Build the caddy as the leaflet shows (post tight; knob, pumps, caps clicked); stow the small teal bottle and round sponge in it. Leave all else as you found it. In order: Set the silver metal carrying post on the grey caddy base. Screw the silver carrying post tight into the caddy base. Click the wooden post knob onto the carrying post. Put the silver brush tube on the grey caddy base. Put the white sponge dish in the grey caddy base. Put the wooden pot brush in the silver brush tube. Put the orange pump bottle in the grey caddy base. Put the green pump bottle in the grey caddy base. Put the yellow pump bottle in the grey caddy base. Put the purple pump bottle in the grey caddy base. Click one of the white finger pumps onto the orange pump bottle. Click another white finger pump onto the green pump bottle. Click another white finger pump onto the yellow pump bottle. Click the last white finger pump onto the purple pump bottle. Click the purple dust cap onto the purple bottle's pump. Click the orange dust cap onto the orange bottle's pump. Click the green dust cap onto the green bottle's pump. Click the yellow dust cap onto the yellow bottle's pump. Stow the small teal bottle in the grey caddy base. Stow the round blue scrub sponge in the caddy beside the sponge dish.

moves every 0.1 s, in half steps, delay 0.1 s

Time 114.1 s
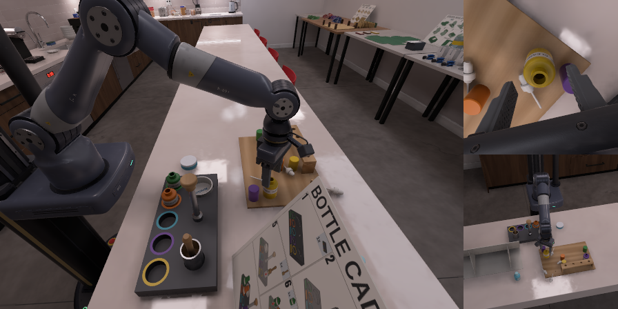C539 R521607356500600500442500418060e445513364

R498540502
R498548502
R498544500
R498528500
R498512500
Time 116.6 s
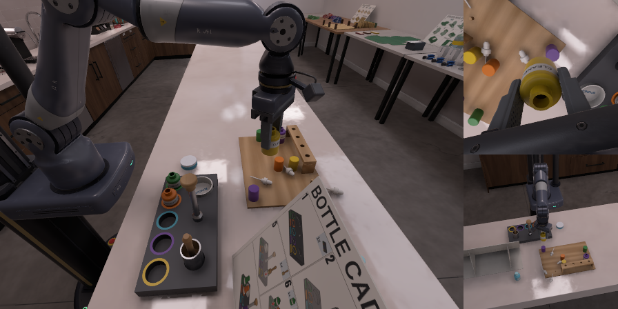C539 R515572352501600500443501418041e434500364

R413482432500494500500
R410494431498494500500
R410498431498494500500
R412498430500494502500
R410498429500494502500
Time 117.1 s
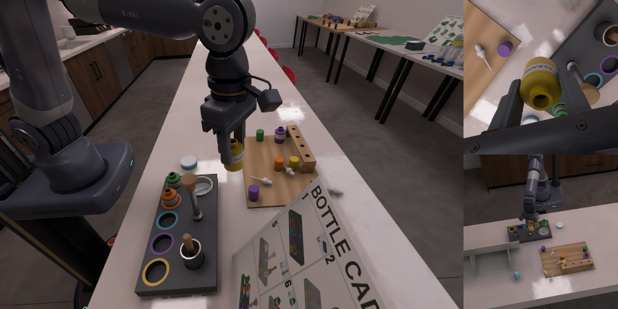C539 R492569334500600500448500414041e416489359

R412498430500494500500
R412498430498494500500
R410498429498494500500
R413500432500494500500
R413510432500494502500
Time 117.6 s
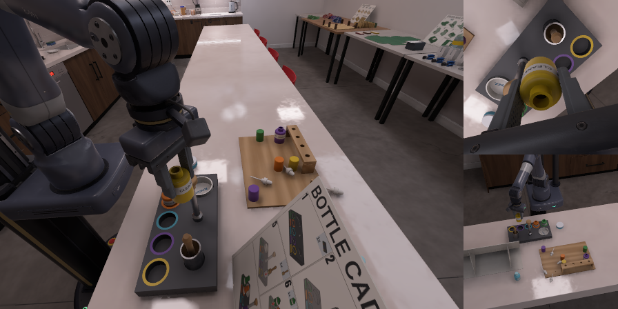C539 R468569315501600500454500411041e401483355

R420526437498494502500
R436552448
R455576465500496500500
R474592480
R489596494
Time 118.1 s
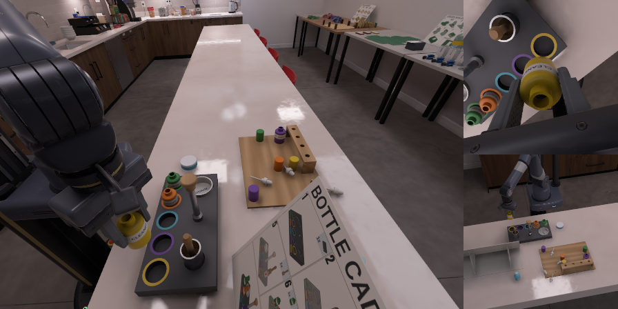C539 R451582301500600501458501409041e396482351

R496600501
R500596502
R500584502
R500568500
R498538500
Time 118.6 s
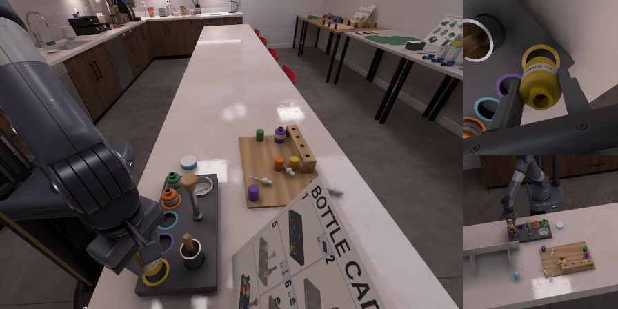C539 R451607301500600500458500409041e406488341

R498512500
hold
hold
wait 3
R502500502
hold
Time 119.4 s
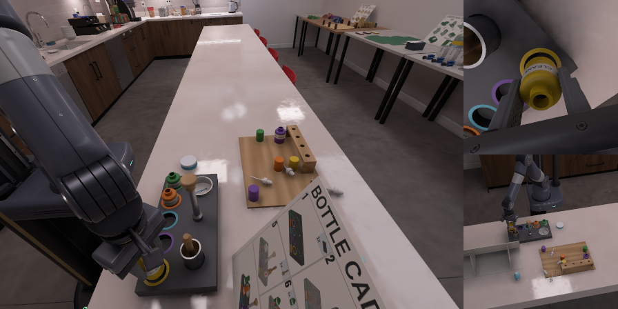C539 R450610301500600500458500409041e408490339

hold
hold
R496502501
R496506499
R496514499
R498520500
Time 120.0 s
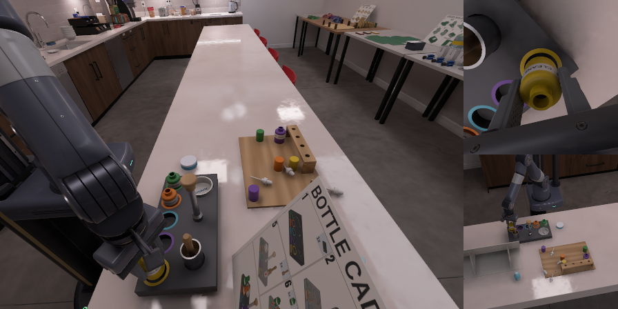C539 R450611301500600500458500409041e409491339

R498524502
R500524502
R500518500
R498510500
R498506500
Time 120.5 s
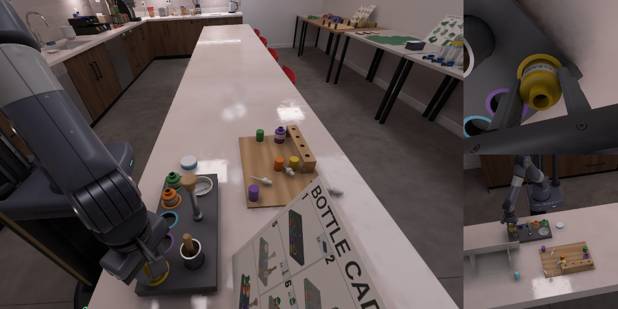C539 R450617301500600500458500409041e412493336

R498502500500500500512
R500500500
hold
hold
hold
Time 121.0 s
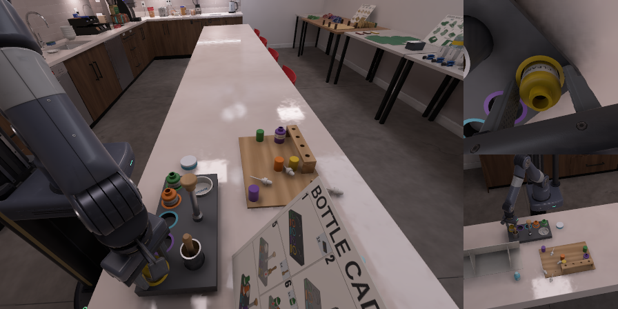C539 R450618300500600500458500409053e412494336

hold
R498474500
R498448500
R500428500
R500420500
R500408500
R500398502
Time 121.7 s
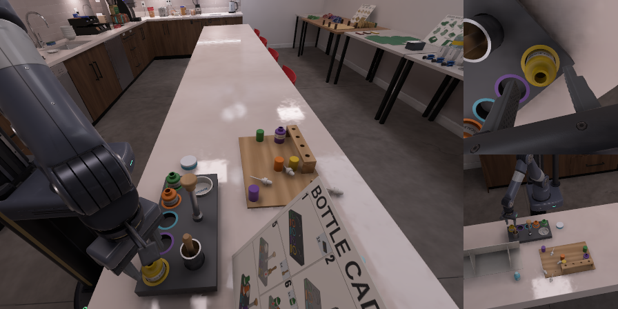C539 R450604300500600500458500409053e405488342

R506396509
R516400522500498500500
R532420543500496498500
R546442563500496498508
R557468579500494498500
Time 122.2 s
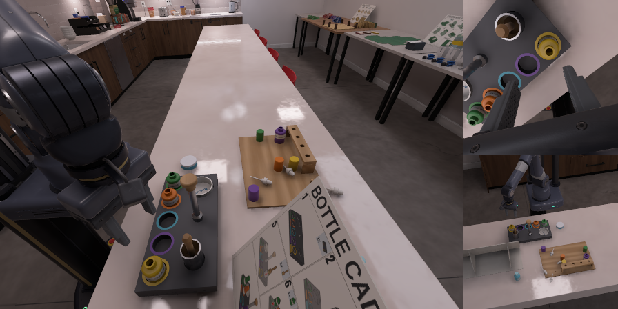C539 R454578306501600500459500409053e395482353

R560488585499492496500
R560498587501492496500
R563500588501494496500
R562500586501494496500
R562500586501492496500
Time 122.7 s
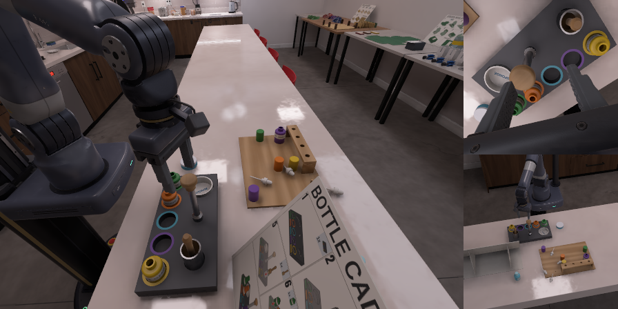C539 R470574328504600499465501407061e398481360

R563500588499492496500
R563502588499494496500
R562500586501494496500
R562500586501492496500
R563500588499492496500
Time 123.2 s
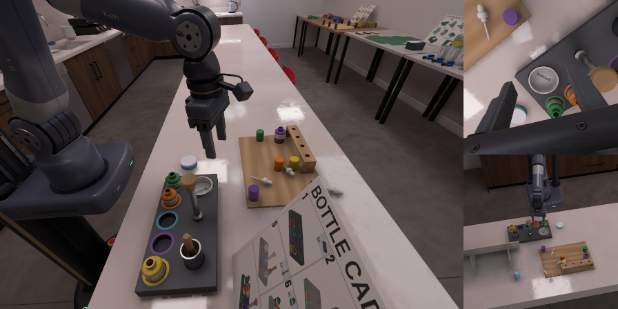C539 R487574352507600499471501404061e406483365

R562500586499492496500
R562500586501492494500
R560500585501494494500
R560500587499494496500
R560500585499492496500
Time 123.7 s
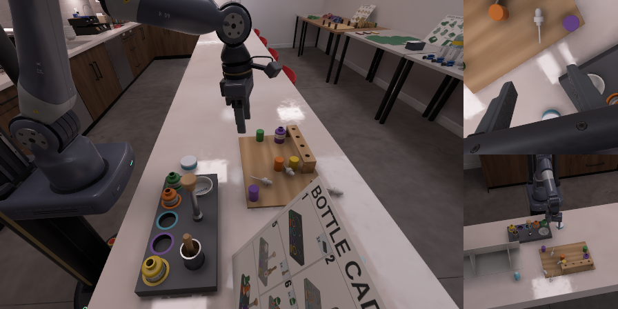C539 R504574376510599499477501403061e418489373

R563500588499492496500
R560498587499494496500
R560500585499494496500
R560500587501492496500
R560502587501492496500
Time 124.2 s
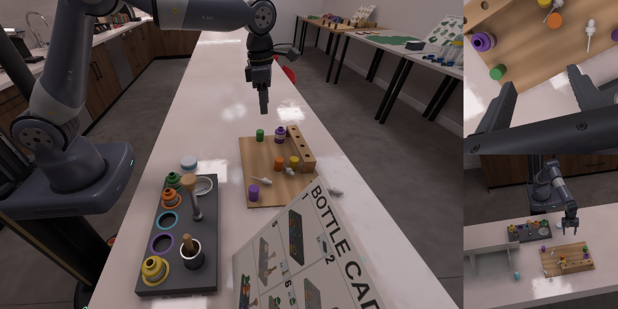C539 R521574400513599498484500401061e433500384

R560506583499494494500
R555524578499494494500
R547544569499494496500
R535566549
R521582527500498498500
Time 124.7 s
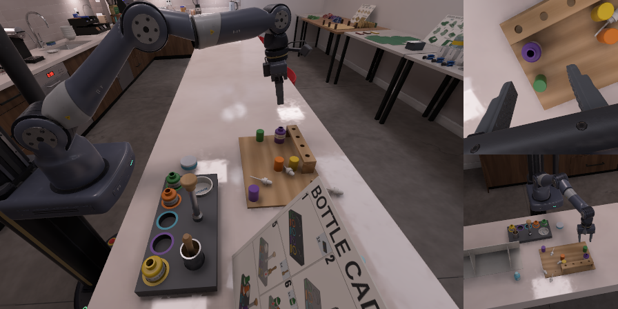C539 R537579422516599498490500401061e447521396

R508592509502498498500
R500592500
R499578496
R500564498
R498536498
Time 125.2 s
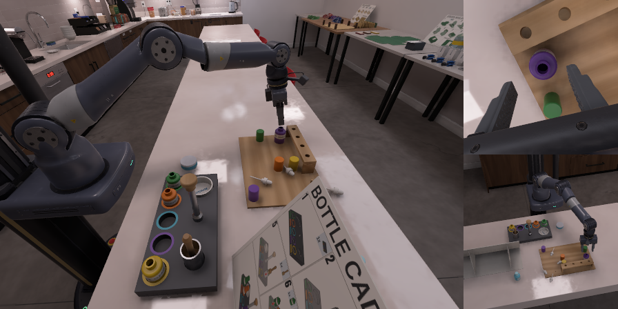C539 R540603426517599499491500400061e451530399

R498510498
hold
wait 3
R497498496
hold
R497496496
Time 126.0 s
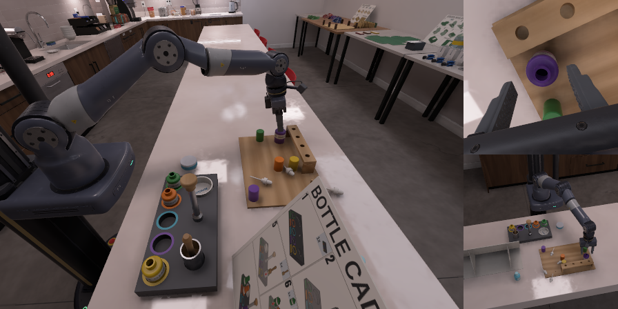C539 R540607426517599499491500400061e452531399

hold
hold
hold
R503518495
R509538494
R507548495
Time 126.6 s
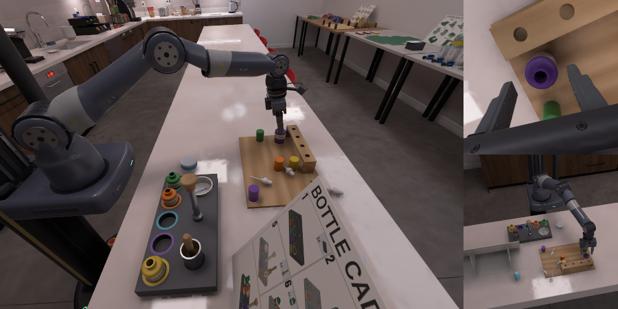C539 R540610425517599499491500400061e452532399

R504544497
R500528498
R500510498
hold
hold
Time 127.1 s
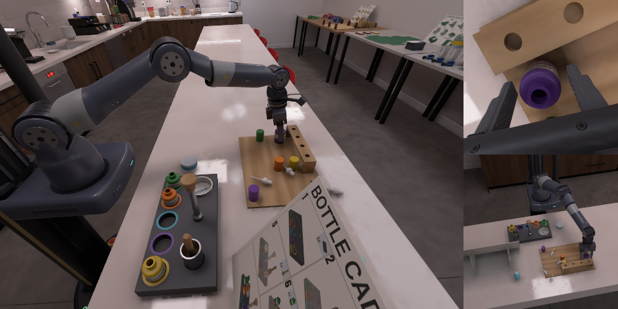C539 R542618425517599499491500400061e455538399

R498498498500500500460
R498498498500500500460
R498498498500500500460
R498498498500500500460
R498498498500500500460
R498498498500500500490
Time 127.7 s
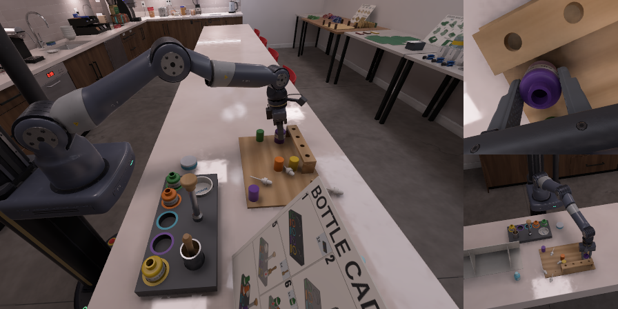C539 R542618425517599498491500400041e455538400

R500494498500500500490
R500472498500500500490
R498446498
R498428498
R495420495
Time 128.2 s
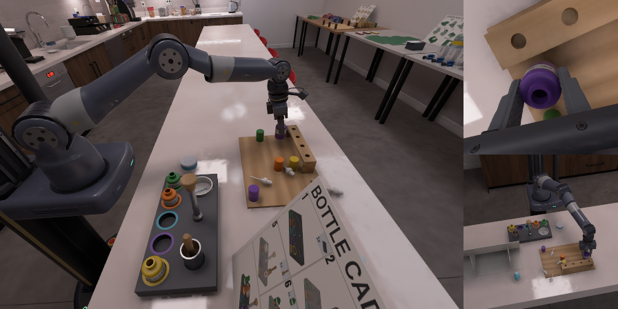C539 R542611425517599498491500400040e454536399

R481416485500502500500
R464418470500504500500
R438442450500508500500
R417474436500510500500
R408492429500512502500
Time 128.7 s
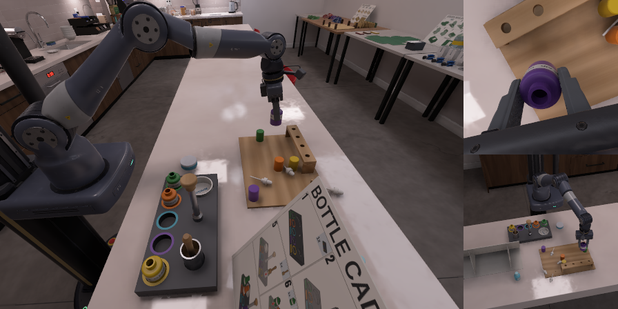C539 R532593417517598498487500401040e446518395

R408496427500512502500
R410498429500512502500
R408498429500512502500
R408498431498512502500
R408498429498512500500
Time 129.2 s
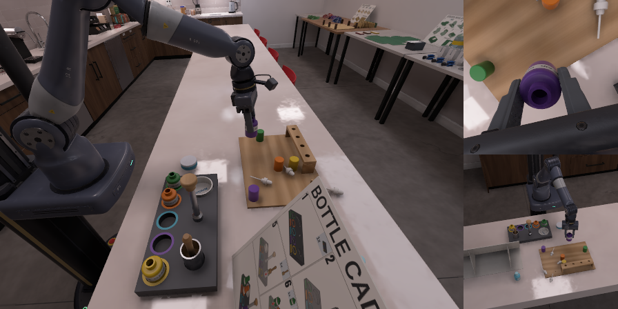C539 R508593398517599496476501403040e428496385

R410498431500512500500
R410498429500512502500
R410498429500512502500
R412498428500512500500
R416498426498512500500
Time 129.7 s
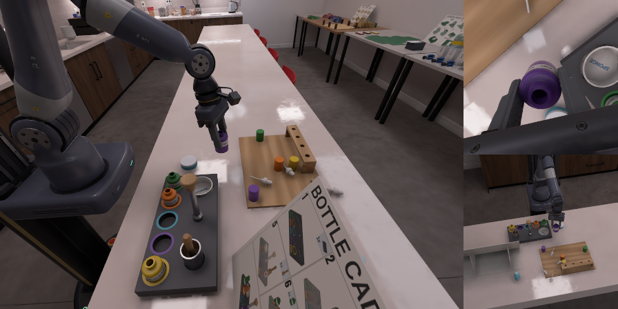C539 R484593379516599495465501406040e410485376

R417498421498512502500
R424498418500512502500
R430498413500512500500
R435498408498512500500
R442498403498510500500
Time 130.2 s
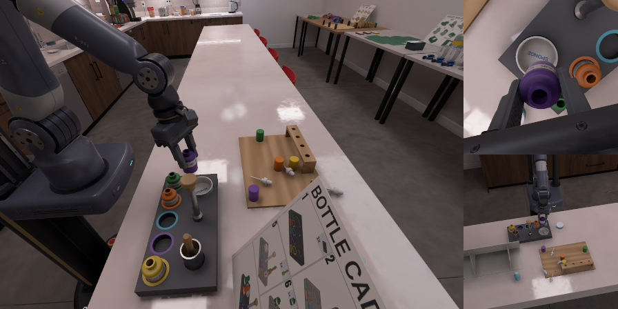C539 R463593357516599493455501411040e393479369

R453498397498510500500
R463500393498512500500
R470504392498512502500
R478512390498510502500
R487538407498508500500
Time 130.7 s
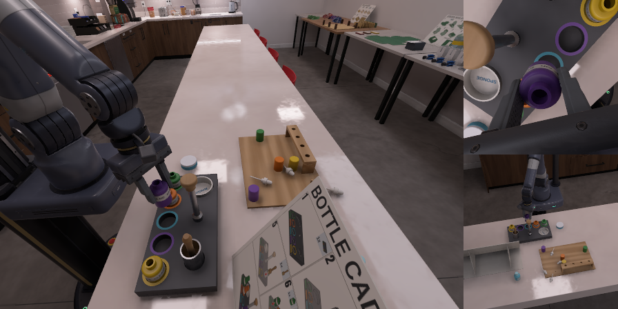C539 R451593329514599492446501416040e388479364

R491564428498506500500
R496576456498504500500
R498568480
R499542494
hold
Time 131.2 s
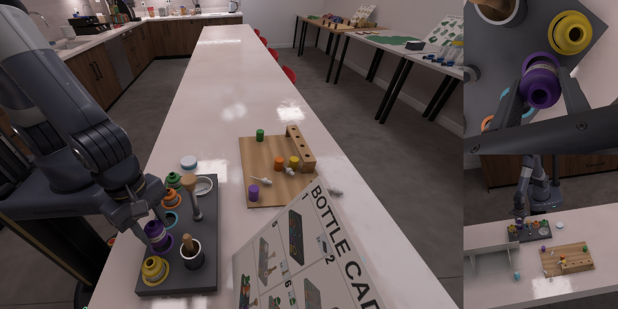C539 R450609316514599490443500418040e400483352

R502500500
hold
R500500500
hold
R500502502
hold
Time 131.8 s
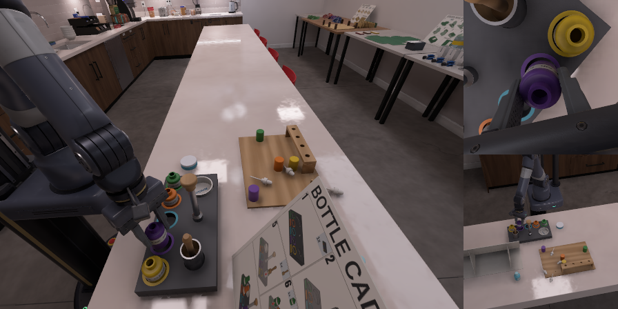C539 R450610316514598490443500418040e402484351

hold
hold
R500502502
R500508502
R500514502
R500520500
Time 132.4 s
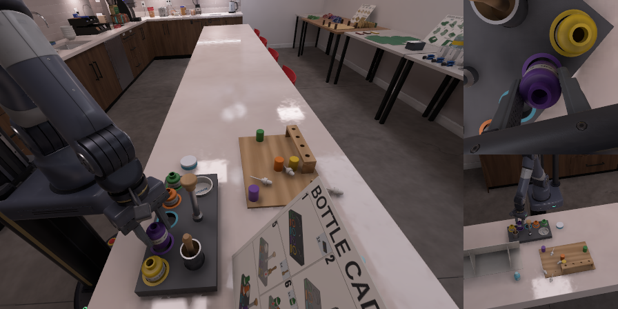C539 R450611316514599490443500418040e403484350

R500524500
R498526500
R498520500
R500510500
R500504500
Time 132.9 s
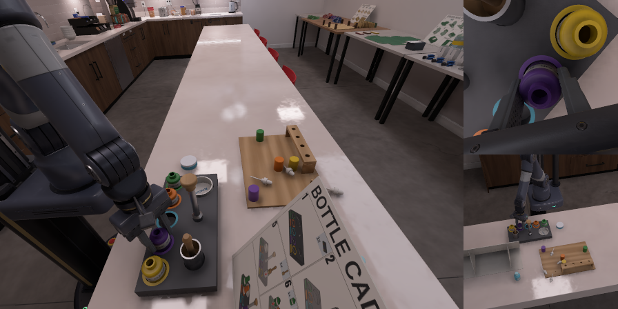C539 R450617316514599490443500418040e407487347

R498502500500500500512
R498502500
hold
hold
hold
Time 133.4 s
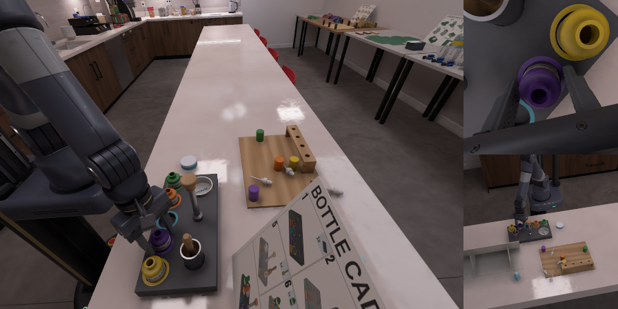C539 R450618316514599490443500418052e408487347

hold
R498474500
R496446503
R498428502
R506420501502500502488
R522412496503498508500
